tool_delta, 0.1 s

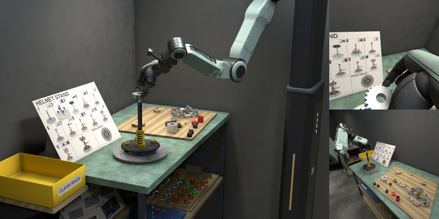R -103 481 1974, -40 90 -13, -35 -2 94, 36, tips 20 19 149, 20 93 150, 8 54 76, -13 51 68. Camera 763, 0 27 96, 100 0 0

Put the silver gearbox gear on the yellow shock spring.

R498500504500500500484t503527495i503475495m500499501r500499501
